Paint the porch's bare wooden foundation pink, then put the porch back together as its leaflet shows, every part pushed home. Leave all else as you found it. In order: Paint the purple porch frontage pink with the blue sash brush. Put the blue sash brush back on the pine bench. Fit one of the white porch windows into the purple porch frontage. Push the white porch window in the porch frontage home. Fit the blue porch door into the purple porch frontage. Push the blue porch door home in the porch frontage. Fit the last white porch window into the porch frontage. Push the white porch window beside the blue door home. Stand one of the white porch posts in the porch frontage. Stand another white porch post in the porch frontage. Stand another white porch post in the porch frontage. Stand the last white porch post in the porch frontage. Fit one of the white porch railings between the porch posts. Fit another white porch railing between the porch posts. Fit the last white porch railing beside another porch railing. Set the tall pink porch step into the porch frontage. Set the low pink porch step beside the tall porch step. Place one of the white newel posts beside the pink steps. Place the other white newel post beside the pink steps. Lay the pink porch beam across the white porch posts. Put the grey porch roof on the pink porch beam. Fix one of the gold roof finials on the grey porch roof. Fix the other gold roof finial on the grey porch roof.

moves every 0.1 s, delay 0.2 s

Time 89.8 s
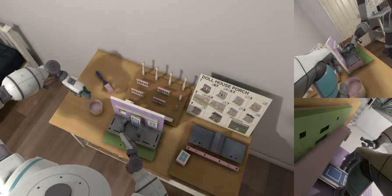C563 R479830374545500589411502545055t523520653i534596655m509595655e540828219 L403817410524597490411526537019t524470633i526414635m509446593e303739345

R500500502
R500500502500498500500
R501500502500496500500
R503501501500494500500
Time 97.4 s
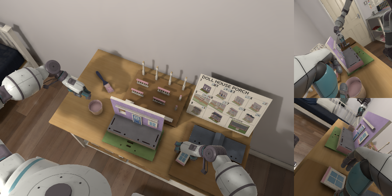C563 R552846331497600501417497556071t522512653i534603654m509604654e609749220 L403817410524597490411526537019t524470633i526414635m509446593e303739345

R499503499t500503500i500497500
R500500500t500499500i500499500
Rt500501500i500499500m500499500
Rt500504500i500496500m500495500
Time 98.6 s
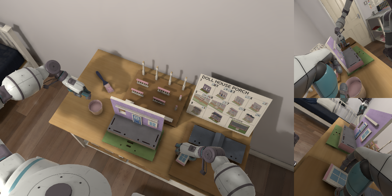C563 R552848331497600502417497556056t522518654i534595654m509595655e608750220 L403817410524597490411526537019t524470633i526414635m509446593e303739345

R500499500
R500493500t501510499i499494500m499495499
R500487500i499494499
R500483500
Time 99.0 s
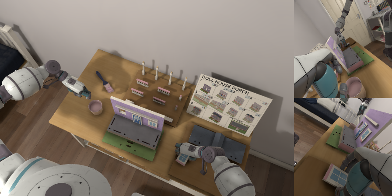C563 R552848331497600502417497556054t521520653i534594655m509595654e609749220 L403817410524597490411526537019t524470633i526414635m509446593e303739345

R499483500
R500489500
hold
hold
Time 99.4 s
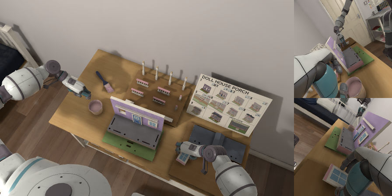C563 R552841331498600502417497556054t521520653i533594655m509594654e609746218 L403817410524597490411526537019t524470633i526414635m509446593e303739345

hold
R493494503501499499500
R484488506503499498500
R471485512505499497500
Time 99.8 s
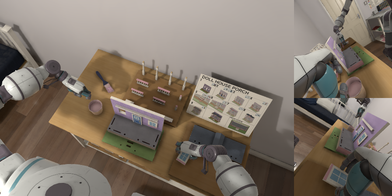C563 R552841331498600502417497556054t521520653i533594655m509594654e609746219 L403817410524597490411526537019t524470633i526414635m509446593e303739345

R459485516507499496500e499510515
R451487519508498496500e498516520
R449488520509498495500
R448490520510498495500
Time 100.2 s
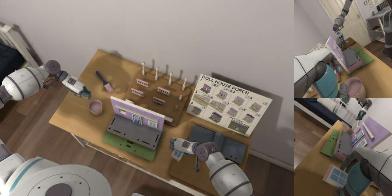C563 R538835337503599510416497554054t522520653i533594655m509594654e609750224 L403817410524597490411526537019t524470633i526414635m509446593e303739345

R448491520511498495500
R448492521512498494500
R448493521513498493500
R447494521513497493500
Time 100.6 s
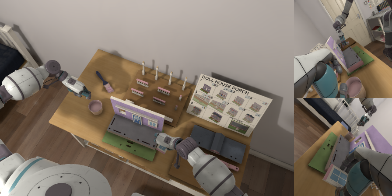C563 R517830346510597524414496551054t522520653i533594655m509594654e604765236 L403817410524597490411526537019t524470633i526414635m509446593e303739345

R447495521514497493500
R448496521516498492500
R449498520517498492500
R452498519518498491500
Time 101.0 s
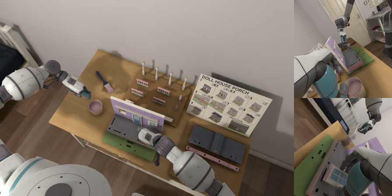C563 R495827356518588543412495547054t522520653i533594655m509594654e592785250 L403817410524597490411526537019t524470633i526414635m509446593e303739345

R455499518518498491500
R460500516518498491500e461537513
R464501515518499491500e463533508
R469501513518499491500
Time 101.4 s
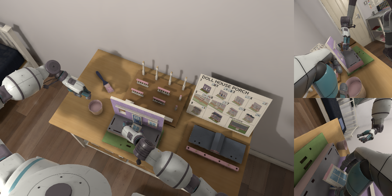C563 R473825367528569566410495544054t522520653i533594655m509594654e575803258 L403817410524597490411526537019t524470633i526414635m509446593e303739345

R472501511518499490500
R476501510518499490500
R479502509518500491500
R483502508518500490500
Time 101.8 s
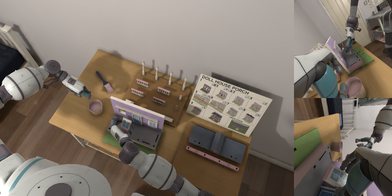C563 R462824373535549580409495542054t522520653i533594655m509594654e561815259 L403817410524597490411526537019t524470633i526414635m509446593e303739345

R486501507517500490500e479515491
R490501507517501490500e482512491
R493502507517501490500
R496503506517501490500
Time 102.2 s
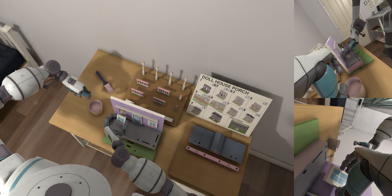C563 R455822377541519589409497542054t522520653i533594655m509594654e551822256 L403817410524597490411526537019t524470633i526414635m509446593e303739345

R498503505515501491500
R499502504512501493500
R500502503508501495500
hold
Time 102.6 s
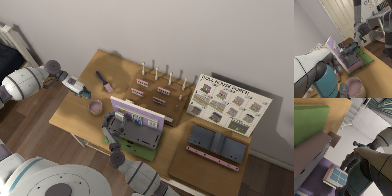C563 R454822379544496590410499544054t522520653i533594655m509594654e546825252 L403817410524597490411526537019t524470633i526414635m509446593e303739345

R500501500501500499500
hold
hold
R501500504
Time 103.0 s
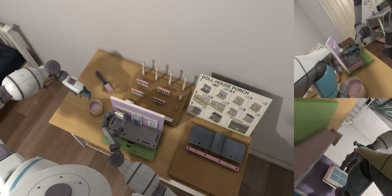C563 R454822380544490589410500544054t522520653i533594655m509594654e545826251 L403817410524597490411526537019t524470633i526414635m509446593e303739345

R502500507501500499500
R502499507
R501500505
R501500503
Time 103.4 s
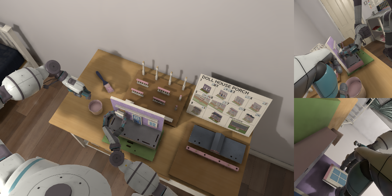C563 R455822382544489589410500544054t522520653i533594655m509594654e545826252 L403817410524597490411526537019t524470633i526414635m509446593e303739345

R501500502
R500500502499499501500
R500501502498497502500t500510498m501496499
R502500503496495502500
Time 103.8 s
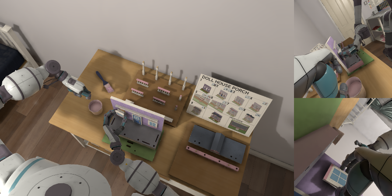C563 R455822383543489589410500544054t522520653i533594655m509594654e545825253 L403817410524597490411526537019t524470633i526414635m509446593e303739345

R504499503495494502500
R505498503496494501500
R504499503498495501500
hold
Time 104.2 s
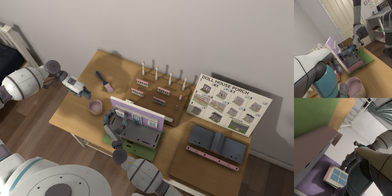C563 R456822384536496593407500536054t521520653i533593654m510594654e551822255 L403817410524597490411526537019t524470633i526414635m509446593e303739345

hold
R500500500
hold
hold
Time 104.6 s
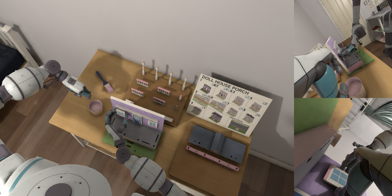C563 R456822385534496594406499534054t521520653i533593654m510594654e553821255 L403817410524597490411526537019t524470633i526414635m509446593e303739345

R501500503
R502500505501499500500
hold
hold
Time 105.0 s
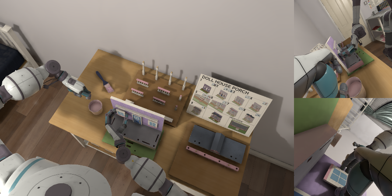C563 R457822386534496594406499534054t521520653i533593654m510594654e553821256 L403817410524597490411526537019t524470633i526414635m509446593e303739345

hold
Re502498502
R501500502501499500500
R501500502502499500500
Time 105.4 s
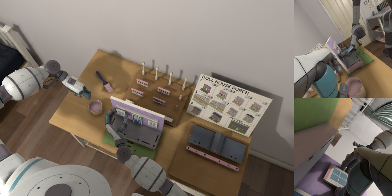C563 R457822386534496594406499534054t521520653i533593654m510594654e553821256 L403817410524597490411526537019t524470633i526414635m509446593e303739345

hold
R501500502t502510500
hold
hold
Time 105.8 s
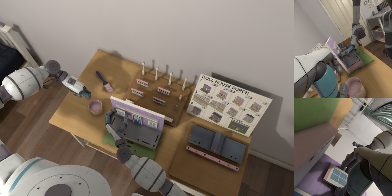C563 R457822386534494594406498533054t521520653i534593654m510594654e553821255 L403817410524597490411526537019t524470633i526414635m509446593e303739345

Rt501505500i500498500m500498500
Rt500500499i500499500m500499500
Rt500499500i500501500m500501500
Rt500499500
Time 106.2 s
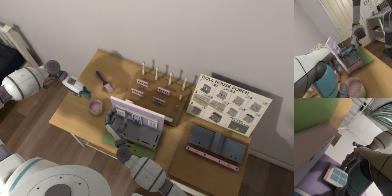C563 R457822386534494594406498534054t521520653i534594655m510594654e553821255 L403817410524597490411526537019t524470633i526414635m509446593e303739345

Rt500499500i500501500m500501500
Rt500498500i500501500m500501500
Rt500494500i500505500m500505500
Rt500491500i500508500m500507500
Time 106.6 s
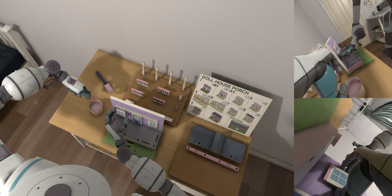C563 R457822386533494594406498533056t521519653i534595655m510596654e553821255 L403817410524597490411526537019t524470633i526414635m509446593e303739345

Rt500490500
Rt501491501m499503500
hold
hold
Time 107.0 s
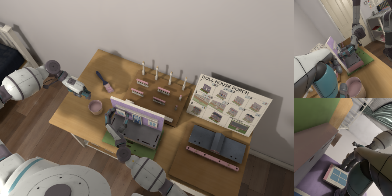C563 R457822386533494594406498533070t521512653i534603655m510602654e553821255 L403817410524597490411526537019t524470633i526414635m509446593e303739345

R501500499t501496500
R499500492
R503502487499502500500t500501500
R512504485497505500500t500504500e505500488
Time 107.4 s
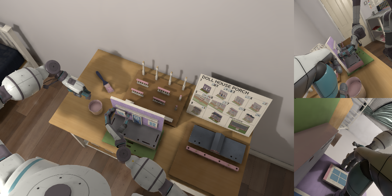C563 R457822385534494594406498533075t522508653i534603655m509603654e553821254 L403817410524597490411526537019t524470633i526414635m509446593e303739345

R518505486496507500500t500505500e506499488
R520506488496508501500e505499487
R519506494497507501500e503500490
R514504501m502485499
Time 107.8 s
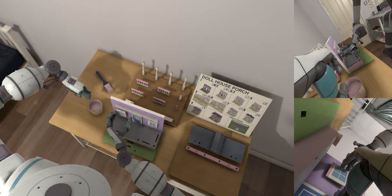C563 R462824378541499591409499541078t522512653i534603655m508616655e555821249 L403817410524596490411526537019t524470633i526414635m509446593e303739345

R511503505m502477499
R510502507m502473498
R510502506m501469497
Rm501466496
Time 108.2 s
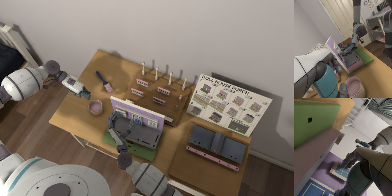C563 R464824379542500591409499542080t522512653i534603655m508622655e555821248 L403817410524596490411526537019t524470633i526414635m509446593e303739345

R508501503m501463495
Rm501463494
Rm500463493
Rm499463492
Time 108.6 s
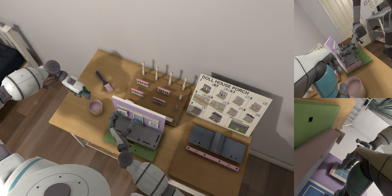C563 R464824380542500591409499542076t522512653i534603655m510614655e555821249 L403817410524596490411526537019t524470633i526414635m509446593e303739345

Rm498465491
Rm498468491
Rm500498500
R500500500500501500500m500521506
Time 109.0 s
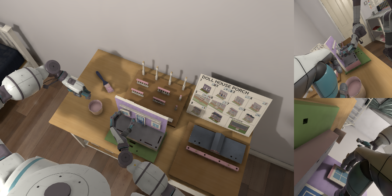C563 R466825380544500590410500544060t522512653i534603655m509582649e556821248 L403817410524596490411526537019t524470633i526414635m509446593e303739346

R499500501m500523506
R501500501500501500500m500515503
R503500500
R504500500500501500500
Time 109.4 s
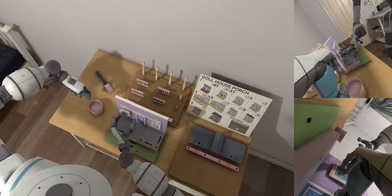C563 R467825380545500590410500545068t522513653i534603655m509599654e555821248 L403817410524597490411526537019t524470633i526414635m509446593e303739345

R503500500m500502500
R503500500500501500500
R503500500
R503500500500501500500
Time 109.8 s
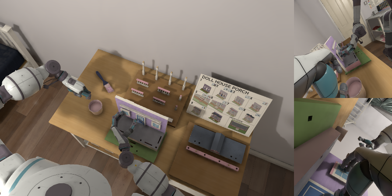C563 R468825380546500589411500546071t522512653i534603655m509603654e555821248 L403817410524597490411526537019t524470633i526414635m509446593e303739345

R503500500m500499500
R503500500500501500500
R503500501500501500500
R503500501500501500500
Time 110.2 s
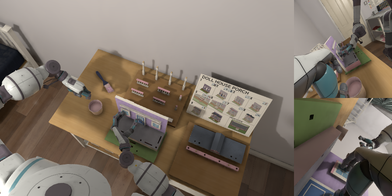C563 R470825380547500588412500547071t522512653i534603655m509604654e556821247 L403817410524597490411526537019t524470633i526414635m509446593e303739345

R503500500500501500500
R503500500500501500500
R503500500500501500500
R504500500500501500500
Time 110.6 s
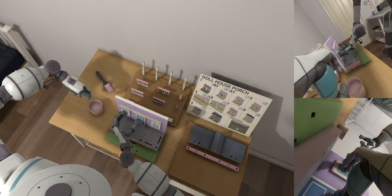C563 R471825380548500588412500548071t522512653i534603655m509603654e556821247 L403817410524597490411526537019t524470633i526414635m509446593e303739345

R504500500500502500500
R504500501
hold
Ri500498500
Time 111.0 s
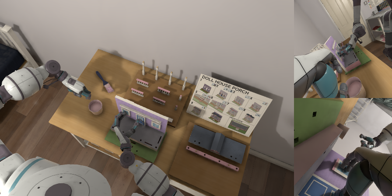C563 R472825379549500587413500549071t522512653i534605654m509603654e556821246 L403817410524597490411526537019t524470633i526414635m509446593e303739345

hold
Ri499497500
hold
R498500500500500500500m500500501
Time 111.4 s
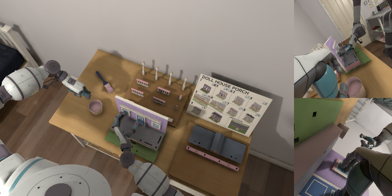C563 R472824379549500587413500549071t522512653i534605654m509603654e556821246 L403817410524597490411526537019t524470633i526414635m509446593e303739345

R494500497500499500500i500497501
R488501494500498500500i500499500
R486501492500497500500i500501500
R487500493500497500500
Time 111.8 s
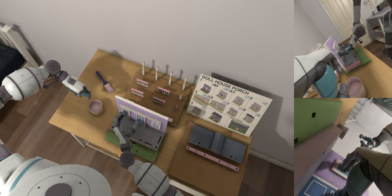C563 R471824379548500588412500548070t522512653i533602655m509603655e555821246 L403817410524597490411526537019t524470633i526414635m509446593e303739345

R489500494500497500500m500500499
R493500497
hold
hold
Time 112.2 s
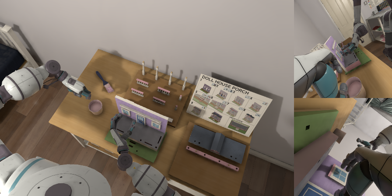C563 R465825376544500590410500544070t522512653i533603655m509603655e554822245 L403817410524597490411526537019t524470633i526414635m509446593e303739345

hold
hold
Rt500498500i500504500m500496499
Rt499490501i496512501m498475488
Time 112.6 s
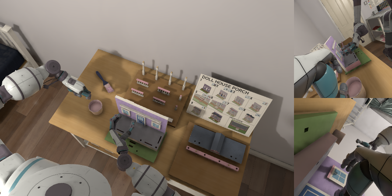C563 R465825376544500590410500544070t522512653i533603655m509603654e554822246 L403817410524597490411526537019t524470633i526414635m509446593e303739345

Rt500481500i494520500m498459468
Rt500482499i492519498m500461451
Rt500485498i492511498m500479459
Rt500491498i494506498
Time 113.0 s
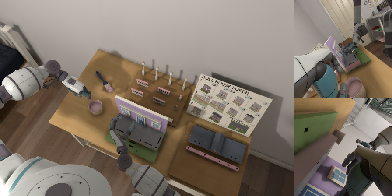C563 R465825376544500590410500544076t521498654i528621655m508567630e554822246 L403817410524597490411526537019t524470633i526414635m509446593e303739345

Rm501497491
Rm501499494
R500499500t500506501i500499500e502498503
R500492500t500510502i500496502e503498505
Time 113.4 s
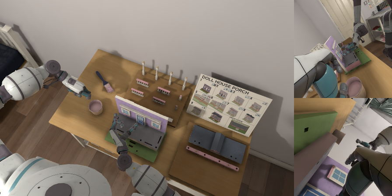C563 R465825376544500590410500544085t521487652i521629653m508554597e554822246 L403817410524597490411526537019t524470633i526414635m509446593e303739345

R499481500t500512501i500493502e502498506
R496468500501501502500t500511500i500490501e499499510
R493455501501502503500t500510500i500490501e496499517
R492449503500503504500t500510500i500491499e493500523
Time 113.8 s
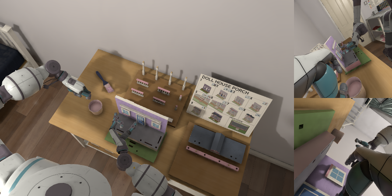C563 R464817376544500590410499544067t522500653i521620655m509554593e555821248 L403817410524597490411526537019t524470633i526414635m509446593e303739345

R493446506500503505500t500511500i500491499e490501527
R498445512498502507500t500511500i500491500e492498533
R504448518496502509500t500511500i500491500e496493538
R516455526493501511500t500510500i500490500
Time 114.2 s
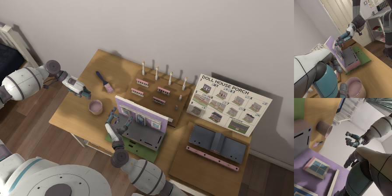C563 R462797378547503588412493547050t521511653i521609654m509554593e552820260 L403817410524597490411526537019t524470633i526414635m509446593e303739345

R527464531489500512500t500509500i500489500
R537475534486499512500t500508500i500489500
R542485536485498511500t500508500i501489500
R544494536484498510500t500503500i501493500
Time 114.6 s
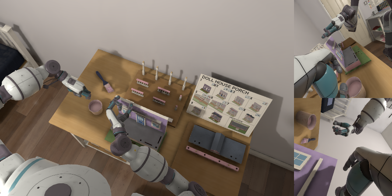C563 R472779391545525586414485550029t521525653i521594655m509554593e558811276 L403817410524597490411526537019t524470633i526414635m509446593e303739345

R546499534484498509500t500502499m500500499
R547502533484497509500t500499500
R547506532484497508500t500502500i500497500
R547508532485497508500t500501500
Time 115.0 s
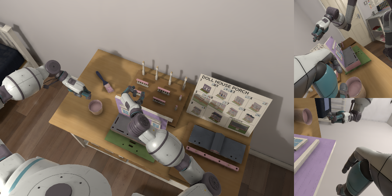C563 R491780405537550578415485550022t521529653i522588655m509554593e573795282 L403817410524597490411526537019t524470633i526414635m509446593e303739345

R547510531485498507500t501505499i501494499m500500498
R547512531485498507500t500502500i500499500m500501501
R547514530485497507500i500498500m500500501
R547515529485497507500t500498501i500501501
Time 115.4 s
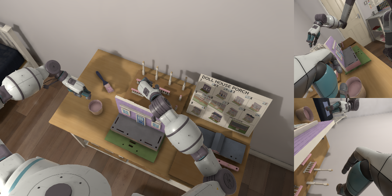C563 R508784417530567568415488551017t522532653i523583654m509554591e584780285 L403817410524597490411526537019t524470633i526414635m509446593e303739345

R547515529485498506500t500500501i500501500
R546516529485498506500t500501500
R546517528485498506500
R546518527485499505500
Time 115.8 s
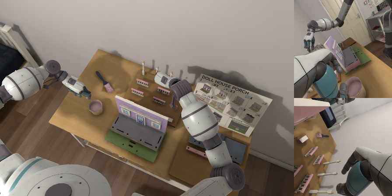C563 R528791429521583552414491550018t522531654i523584655m509554593e586770291 L403817410524597490411526537019t524470633i526414635m509446593e303739345

R546519527486499505500
R544519526486499504500
R540519524486499504500
R528515517489499503500
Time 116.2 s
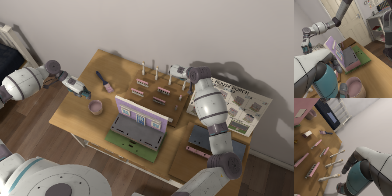C563 R548799440512593534413494549017t522532653i523585655m509554593e580765304 L403817410524597490411526537019t524470633i526414635m509446593e303739345

R517511510492499501500
R508506504496500500500
hold
hold
